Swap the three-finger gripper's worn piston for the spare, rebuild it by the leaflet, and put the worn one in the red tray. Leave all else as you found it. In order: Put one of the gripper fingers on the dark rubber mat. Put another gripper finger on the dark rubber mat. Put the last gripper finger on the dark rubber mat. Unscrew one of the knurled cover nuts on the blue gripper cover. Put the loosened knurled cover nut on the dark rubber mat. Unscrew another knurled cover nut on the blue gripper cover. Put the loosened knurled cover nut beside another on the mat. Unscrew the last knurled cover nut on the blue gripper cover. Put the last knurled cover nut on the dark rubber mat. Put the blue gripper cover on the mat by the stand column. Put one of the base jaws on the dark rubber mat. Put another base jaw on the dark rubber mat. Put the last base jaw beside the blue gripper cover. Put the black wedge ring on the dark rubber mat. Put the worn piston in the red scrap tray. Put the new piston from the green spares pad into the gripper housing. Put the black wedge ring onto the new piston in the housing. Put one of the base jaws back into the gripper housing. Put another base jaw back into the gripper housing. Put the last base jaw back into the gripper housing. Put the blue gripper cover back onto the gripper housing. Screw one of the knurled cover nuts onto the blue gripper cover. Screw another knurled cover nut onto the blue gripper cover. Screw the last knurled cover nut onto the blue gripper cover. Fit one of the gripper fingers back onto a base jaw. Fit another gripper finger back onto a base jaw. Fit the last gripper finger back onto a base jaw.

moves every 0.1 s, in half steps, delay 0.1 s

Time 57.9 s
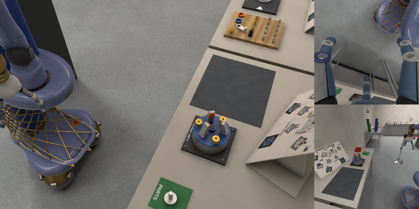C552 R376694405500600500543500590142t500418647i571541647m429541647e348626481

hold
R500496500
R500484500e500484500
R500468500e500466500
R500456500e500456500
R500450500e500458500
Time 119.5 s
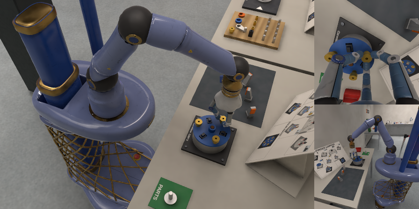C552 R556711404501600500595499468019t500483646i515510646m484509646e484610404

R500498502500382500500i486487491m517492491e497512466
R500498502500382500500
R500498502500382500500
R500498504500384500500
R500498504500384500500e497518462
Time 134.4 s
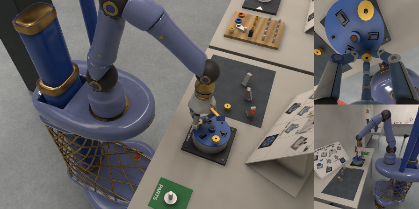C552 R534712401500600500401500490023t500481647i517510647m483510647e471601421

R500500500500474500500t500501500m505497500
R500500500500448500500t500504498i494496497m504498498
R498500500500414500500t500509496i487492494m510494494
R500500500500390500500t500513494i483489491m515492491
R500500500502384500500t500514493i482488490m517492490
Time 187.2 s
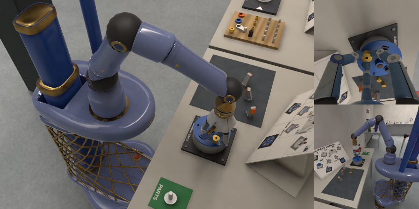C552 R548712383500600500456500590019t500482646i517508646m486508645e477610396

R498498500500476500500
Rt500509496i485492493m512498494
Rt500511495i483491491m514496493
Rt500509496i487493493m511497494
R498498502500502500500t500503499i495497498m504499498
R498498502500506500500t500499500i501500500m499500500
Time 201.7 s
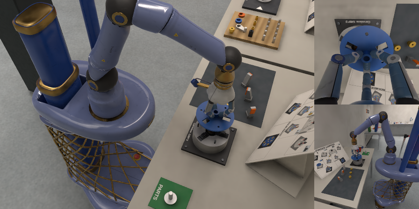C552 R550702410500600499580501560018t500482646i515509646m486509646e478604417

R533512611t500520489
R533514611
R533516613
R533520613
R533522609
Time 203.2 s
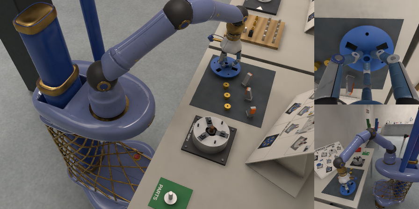C552 R574727490499600499580501560018t500483646i515509646m486509646e513632447

R500508498
hold
hold
hold
hold
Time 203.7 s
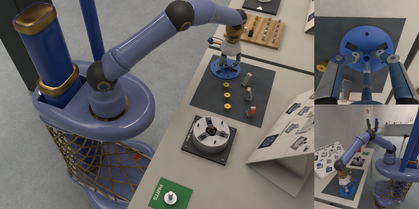C552 R575730491500600500580500561019t500482646i515509646m486509646e514634448

R500500500t500510495i487492493m513491493
Rt500499500i499500500m501500500
R500498500500502500500i501501500m499501500
Rt500499500i501501500m499501500
Rt500499499i501501499m499501499
R500496500t500498500i502501500m498501500
R500480500t500495500i504503500m494503500
R498462498
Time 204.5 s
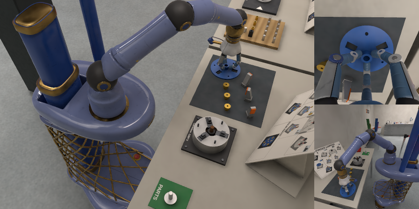C552 R575729491500600500580500560024t500479646i518510646m483510646e514634448

R494456488m496502500
R491458474e485472476
R479464443i501500500e475458457
R468468413e461446445
R461470397e453444441
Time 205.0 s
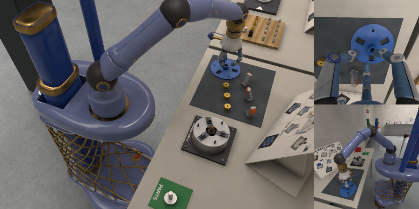C552 R571718482500600500580500560034t500475646i521513646m478513647e507622439

R459476391
R459480389
R459480389
R459482389
R457484389
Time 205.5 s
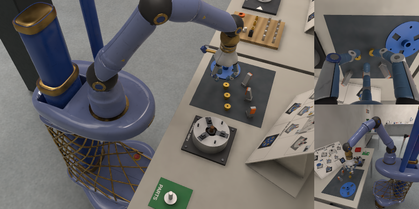C552 R560712452501600500580499560034t500475646i522512646m478513647e491610425

R457486389
R459488389
R461488389
R459490389
R457492389
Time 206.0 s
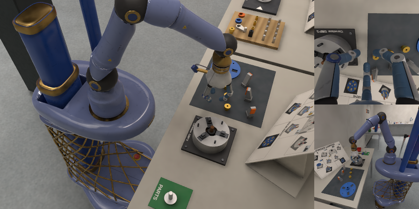C552 R549709422501600500580499560034t500475646i522512646m478513647e477604418

R457494391
R459498393
R462504399
R472510421
R481514450
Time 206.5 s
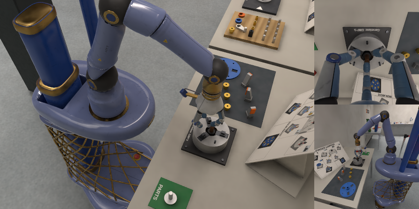C552 R538708396500600501580499560034t500475646i522512646m478513647e472602413

R491510476
R496504492
hold
hold
R500510500
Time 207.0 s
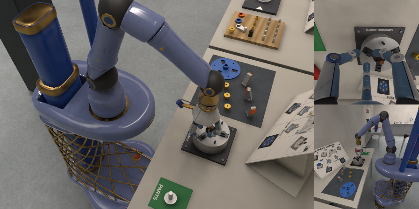C552 R536710388500600500580500560034t500475646i522512646m478513647e472603411

R500518500
R500522500
R500520500
R500512500
hold
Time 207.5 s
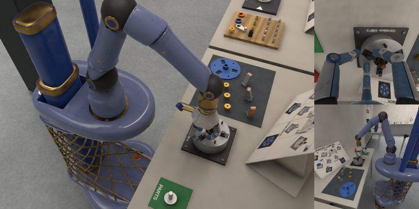C552 R536715388500600500580500560034t500475646i522512646m478513647e474604409

hold
hold
Ri488493500m512493500
hold
Ri488493500m512493500
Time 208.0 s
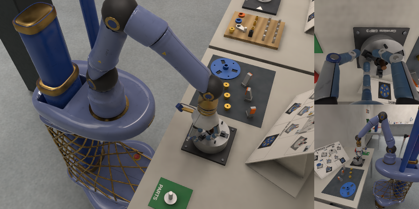C552 R536715388500600500580500560028t500475646i517510647m483510647e474604409

hold
Ri495497499m505497499
Ri493497498m508496497
Ri490496497m510495496
Ri488496495m512494494
Ri486496493m514494492
Ri485496490m516494490
hold
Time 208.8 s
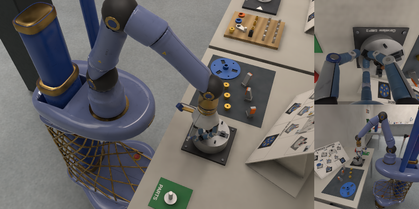C552 R536715389500600500580500560017t500475646i511505648m489505648e474604410

hold
R498480500
R498458502500502500500
R504440516500510500500
R513434538500522500500
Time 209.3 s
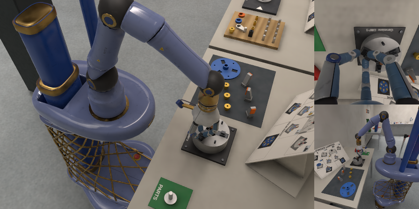C552 R536707390500600500582500557016t500475646i511503647m488502647e470602413

R522454569500540500500
R530486593500556500500
R533514603500562500500
R531534605502562500500
R529548603502560500500
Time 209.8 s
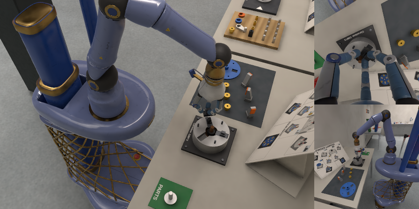C552 R543704411500600499599500517016t500475646i511503646m488502647e471601419

R530554599502558500500
R528560593502556498500
R524562583500550498500
R517558558500536498500
R511550534502520498500
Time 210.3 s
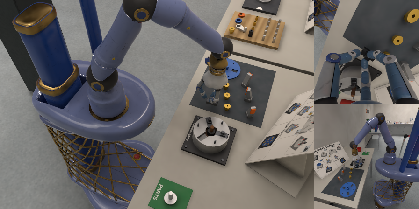C552 R550722437499600499594501465016t500475646i511503646m488502647e489608425

R504534514502508498500
R500520504
hold
R500502498
hold
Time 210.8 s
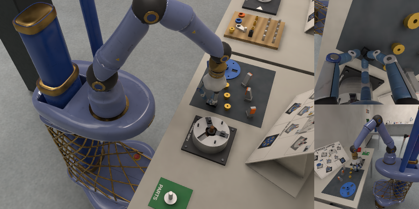C552 R551727439500600500592500461016t500475646i511504646m488502647e492610425

hold
Ri510506500m490506500
Ri511506498m489507498
Ri511506498
R500500500i512507500m489507500
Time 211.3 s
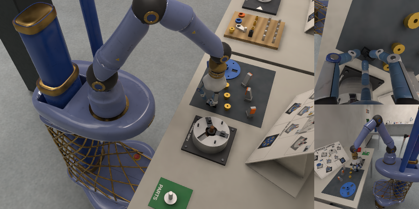C552 R551727439500600500592500461026t500475646i518508645m482506645e492610425

Ri504504502m496505502
Ri500502502m500503502
Rm503502501
hold
hold
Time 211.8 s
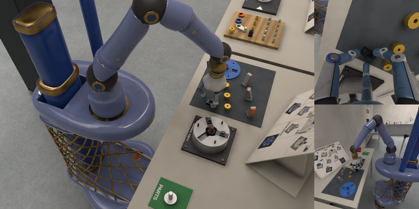C552 R551727439500600500592500461035t500475646i523512646m478512647e492610425

R498476490500510500500i499501500
R495450474500526500500
R487436444500554500500
R482434414500584500500
R479446397500600500500
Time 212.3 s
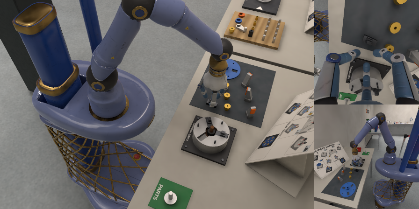C552 R549716430500600500576500435034t500475646i522513646m478513646e485606425

R479462397500602500500
R482484418500582500500
R487500442498556502500
R495504470498528502500
hold
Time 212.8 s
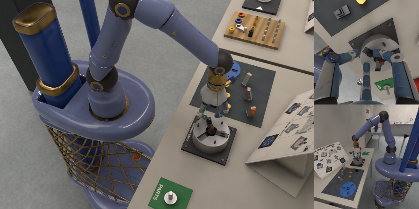C552 R545710408500600500512500401034t500475646i522513646m478513646e478603422

R500500500
R500500500500500500500
hold
R500502500
R500510500
R500518500
R500522500
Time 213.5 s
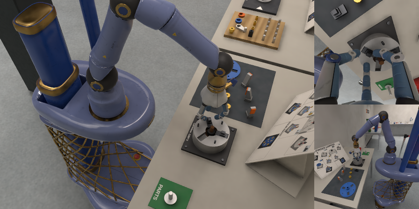C552 R545711408500600500511500401034t500475646i522513646m478513646e478604421

R500520500
R498512500
hold
hold
hold
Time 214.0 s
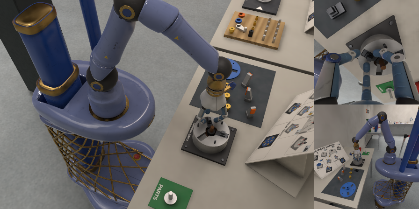C552 R544715408500600500511500401034t500475646i522513646m478513646e480604421

Ri492495500m508495500
Ri488493501m512493501
Ri488493500m512493500
hold
Ri496497499
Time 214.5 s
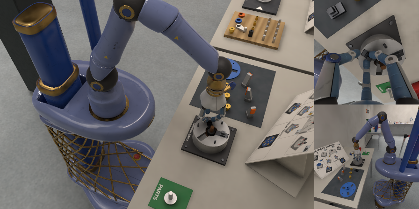C552 R545715408500600500511500401019t500475646i512507648m488507648e480604421

Ri494496498m506497498
Ri491495497m509497497
Ri488495496m511497496
Ri486495494m513497494
Ri484496492m515498492
R500502502i483497490m517498491
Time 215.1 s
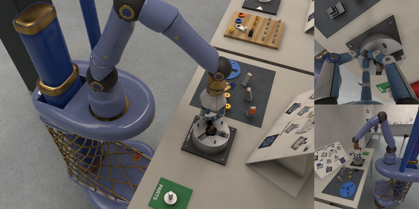C552 R545715408500600500511500401017t500475646i511504648m489504648e480604421

hold
R500498502
R500480500i497500498m504500498
R502462504500502500500i494500497m506500497
R504454518500510500500i492500496m508500496
R509458538500520500500i489500495m511500495
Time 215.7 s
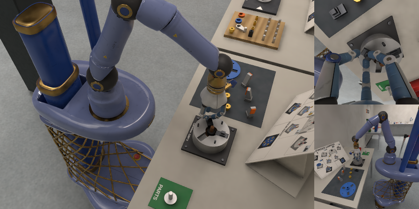C552 R545710409500600500510500400018t500475646i512505648m489505647e477603422

R516474570500536500500i486499494m513499494
R522492599500550500500i484498493m515499493
R523508609500556500500
R521518611500556500500
R521528609500556498500
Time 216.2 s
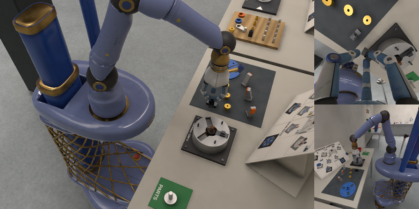C552 R550707432500600500469499405018t500475646i511506648m489506647e480604430

R521536607500556498500
R520546597502550498500e545526533
R516556578502540498500
R511560546502524498500
R504556518500510500500
